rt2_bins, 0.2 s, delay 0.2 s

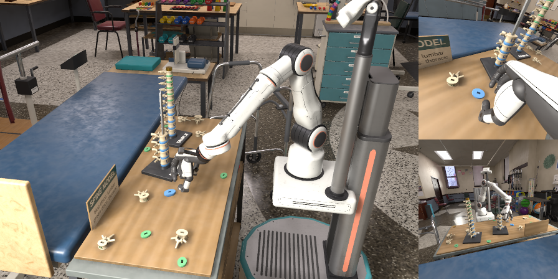R 557 270 48, 28 20 -94, 55 -84 -1, 26, tips 23 34 155, 24 100 157, 9 62 105, -14 57 94, -30 55 85. Base. Camera 225 1431 903, 15 -87 -48, -98 -17 0

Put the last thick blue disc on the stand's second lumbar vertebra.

0 138 132 115 128 128 128 207 128 128 128 128 128 128 128 128 128 128 128 128 128 128 128 128 128 128
